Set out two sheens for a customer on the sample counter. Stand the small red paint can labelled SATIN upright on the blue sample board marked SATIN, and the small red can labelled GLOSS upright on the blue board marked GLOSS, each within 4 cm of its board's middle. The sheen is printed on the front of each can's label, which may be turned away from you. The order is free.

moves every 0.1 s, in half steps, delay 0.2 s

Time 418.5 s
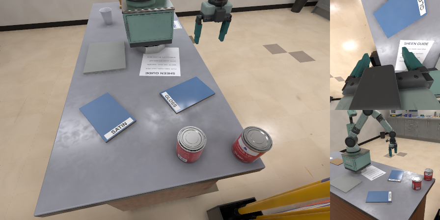C552 R544581401500600500402500482094e506462441

hold
R501502492497498500500
R505504476492498499500
R509508451486494498500
R513512426479492495500
R515518405472490493500
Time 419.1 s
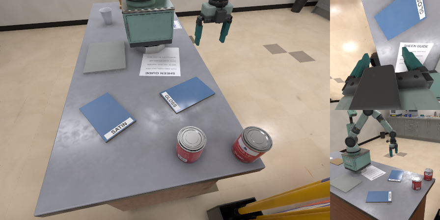C552 R545581398501600496402500481094e507463441

R520518389467488492500
R522520382464486492500
R524518383465486489500
R523520379463486487500
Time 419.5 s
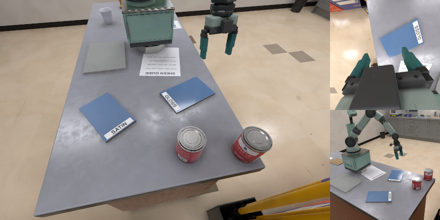C552 R549585377506597477404500473094e510468436

R522518377463486487500
R524518381463486487500
R522516382465486486500
R524516383467486485500
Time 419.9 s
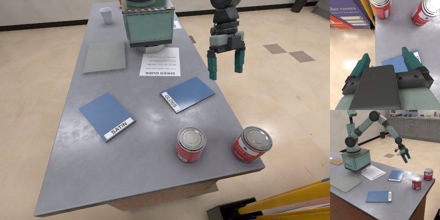C552 R554589353518588455407500463094e515476429

R524516383465486483500
R525518389468488484500
R525522405476490488500
R523524426484494492500
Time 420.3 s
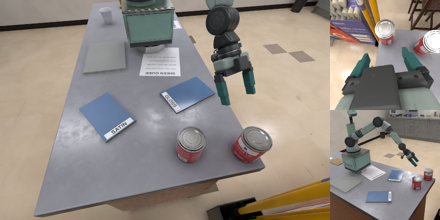C552 R559592329531572439411500455094e516490418

R517522453
R511514477496500498500
R504508492
R502502499
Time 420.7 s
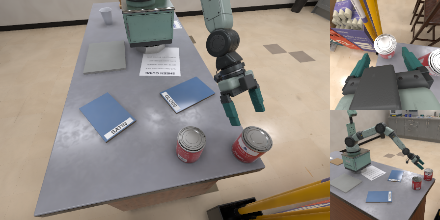C552 R563597316537565434413500451094e516503410

hold
hold
R504506495
R508516487
R512528476
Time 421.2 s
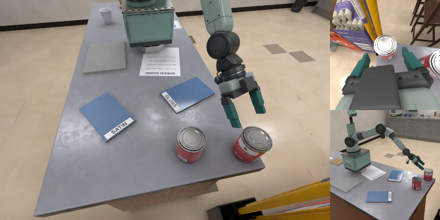C552 R563597315537564433413500451094e516504409

R516536468
R520544463
R522550459
R523548461
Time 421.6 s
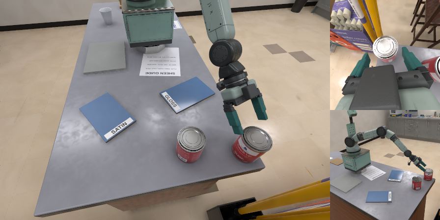C552 R565601312537565433413500451094e516512407

R522544462
R516534468
R511526477
R505514486
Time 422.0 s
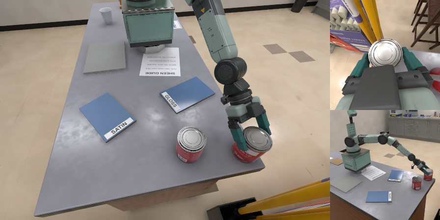C552 R570612303537565433413500452094e514530402

hold
hold
hold
R501500502500500500474
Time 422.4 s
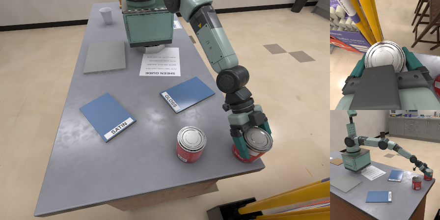C552 R572616300537565433413500452094e513540401

hold
hold
hold
hold
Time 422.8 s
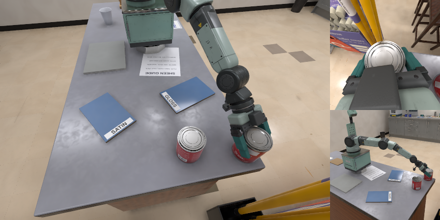C552 R572615300537565433413500452091e513540401

R500490500
R500474500
R500446497
R500420497
R500418500
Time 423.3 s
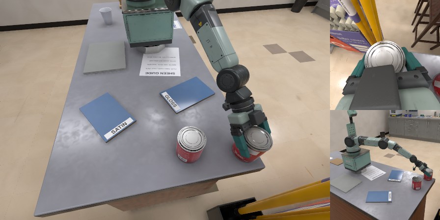C552 R572614300537565433413500452091e513538401

R500436500
R500466500
hold
hold
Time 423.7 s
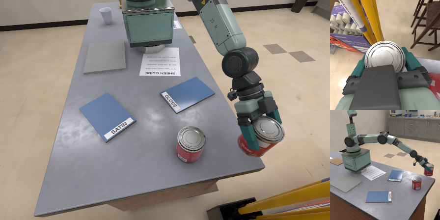C552 R572600300537565433413500452091e513525402

R500496500
hold
R496496508
R488496521
R476496542
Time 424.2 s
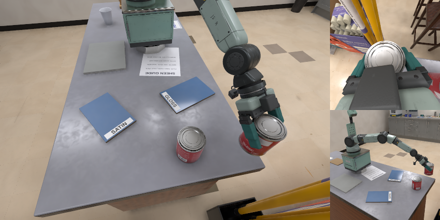C552 R572599300537565433413500452091e512524402

R463496562
R450498581
R441498593
R438498598e524424549
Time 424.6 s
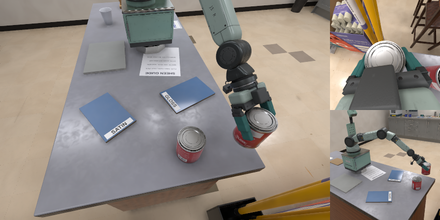C552 R567598307537564433413500451091e514513405

R437498601
R440500601500502500500
R439500599
R439500599501502502500
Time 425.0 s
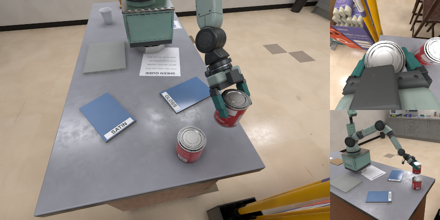C552 R555598327537564433413500451091e519496415

R437500601
R440500601
R440502601
R446514592
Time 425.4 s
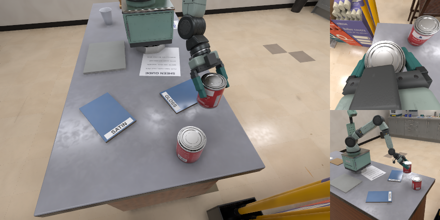C552 R542598348536564432412500453091e520487423

R452534577500502500500e519520499
R467554556e528548484
R482562530e527562475
R492556513e518556474
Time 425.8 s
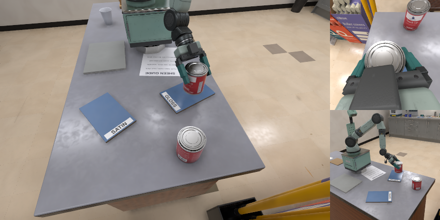C552 R531601366536564432412500453091e521485426

R496540505e511540482
R498518501e506520491
R500506500e503508498
hold
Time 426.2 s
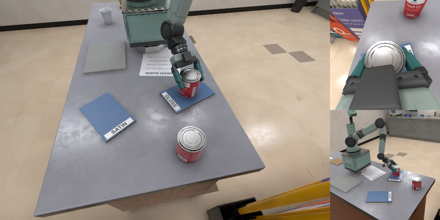C552 R528612370536564432411500454091e525496421

hold
R500498500500500500500
hold
hold
hold
R500500500500500500510
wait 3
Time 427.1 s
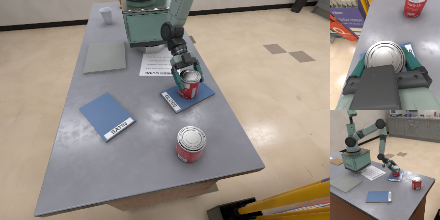C552 R528613370536564432411500453091e526497421

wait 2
R500488500
R500470500
R500444500502500499500
R502422499
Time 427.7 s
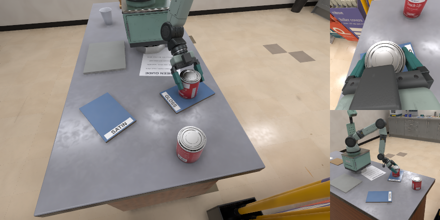C552 R528612370536564432411500453094e525496421

R498414491504500502500
R495424479505502504500
R487452452512506506500
R483482426519508509500
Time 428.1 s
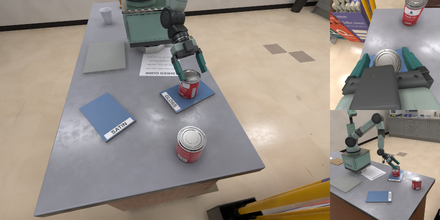C552 R529598370536565433412500453094e519481427

R476502403524510512500
R470510395527512513500
R471512393528514511500
R472512394528514511500
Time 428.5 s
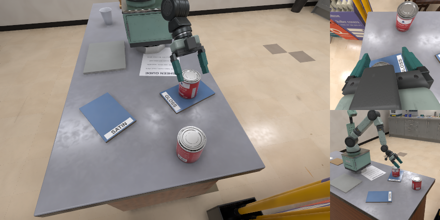C552 R525593356528574439409500458094e509475426

R472512391528514511500
R469512391527512510500
R476514403523510508500
R484520415519508506500
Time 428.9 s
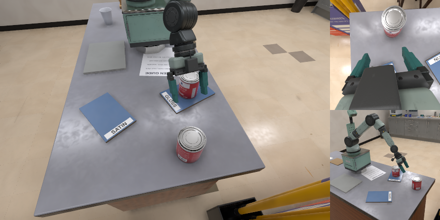C552 R520595336517586452406500466094e490482410

R499522441511504502500
R503522460
R504514482
hold
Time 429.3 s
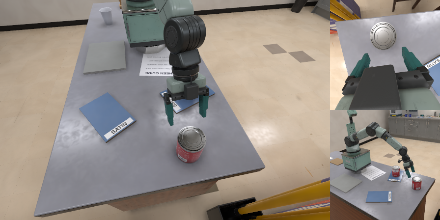C552 R516599316510593466404500473094e481500398

hold
hold
hold
R504508495
R507520485
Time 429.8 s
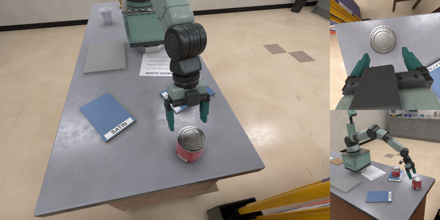C552 R517601314510593465404500473094e481503397

R508538474
R510550466
R510558463
R510556463
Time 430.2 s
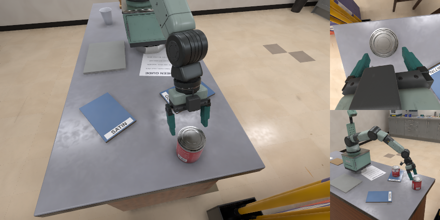C552 R518605311510593465404500473094e483508395

R508542470
R507530480
R505516489
hold
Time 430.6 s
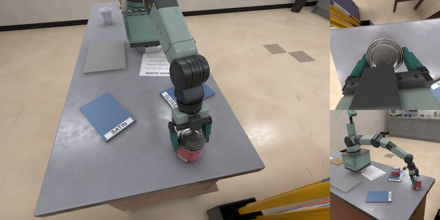C552 R520616304510593466404500473094e486526392

hold
hold
R499500498500500500474
hold
hold
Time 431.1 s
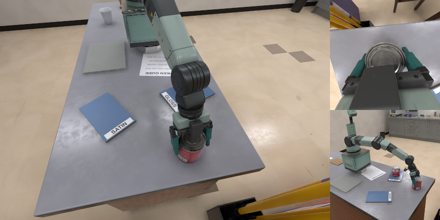C552 R520618303510593465404500472094e487529392

hold
R501492502
R501476502
R499450498
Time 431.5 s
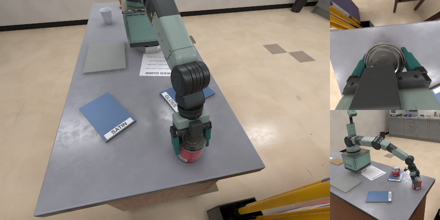C552 R520618302510593465404500473089e487530392

R499422496
R500416500
R503430500
R500462500
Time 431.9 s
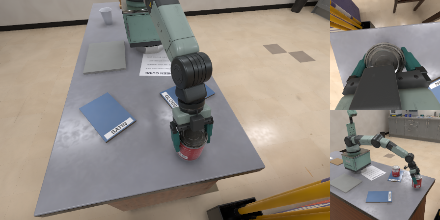C552 R520610302510593466404500472089e486523393

hold
R500494500
hold
hold
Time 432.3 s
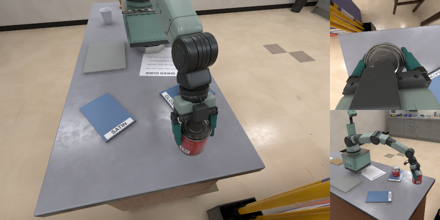C552 R520601302510593465404500473089e486517394

R488496507500502500500
R473496515500506500500
R448494523500510500500e463452507
R429496535500512500500
R410496544500514500500
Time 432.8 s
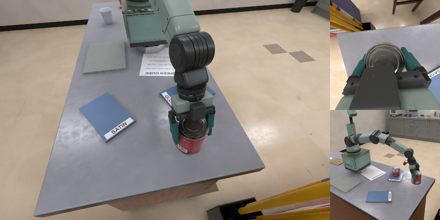C552 R518601304509593465403500474089e484514394

R403496551500516500500
R395494553500518500500
R399496552501518502500
R400496549501518502500
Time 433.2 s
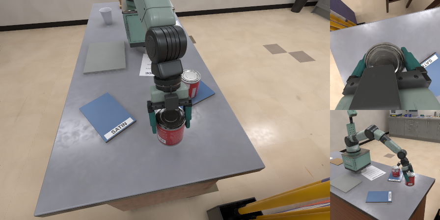C552 R501601312506593464401500484089e474501397

R399496552502518499500
R396496551502518499500
R395498553501518502500
R399496552501518502500
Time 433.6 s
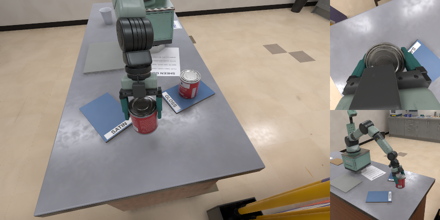C552 R480600322501593463400500497089e466490402

R397496553500518500500
R401498551500518500500
R400502549501518502500
R416520542500514500500
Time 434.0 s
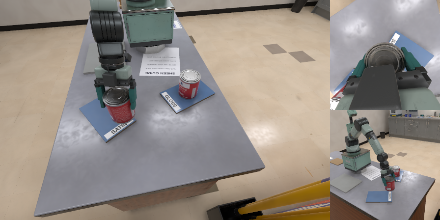C552 R459600333497593464400500510089e458484407

R432540535500512500500
R461556524
R481556511
R495544504
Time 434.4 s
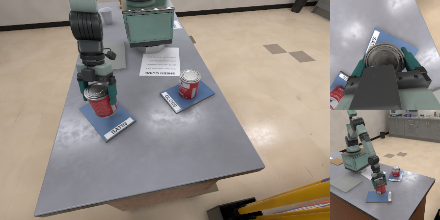C552 R442604341493593464402500519089e450484409

R500526500500502500500
R502510499
hold
hold
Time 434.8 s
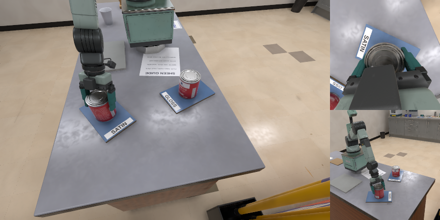C552 R438614343492593465402500521089e450490405

R500502500500500500510
hold
hold
hold
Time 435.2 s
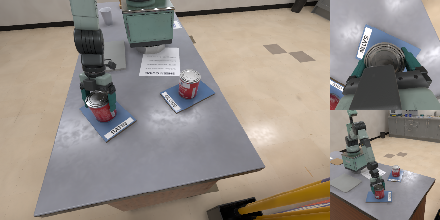C552 R438615342492593465402500522094e450490405

R500494503
R498480501
R500458500
R502434499
R501414502
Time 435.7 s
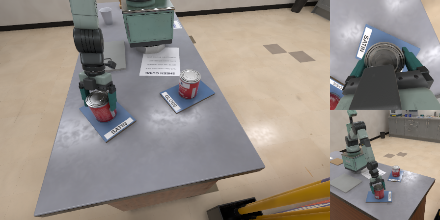C552 R438614343492593465402500522094e450489405

R501398504
R503400515e488436561
R506410528
R508434534
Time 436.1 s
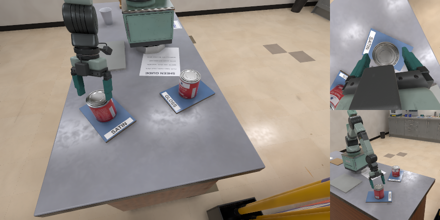C552 R438597343492593465402500522094e449478414

R507456530
R504476519
hold
hold
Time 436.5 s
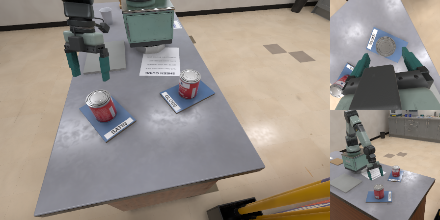C552 R440582349492593465402500522094e448467425

hold
hold
hold
hold
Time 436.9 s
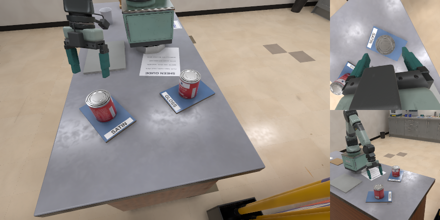C552 R440581350492593465402500522094e448466426

hold
hold
hold
hold
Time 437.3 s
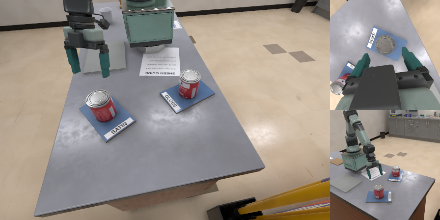C552 R440581350492593465402500522094e448466426

hold
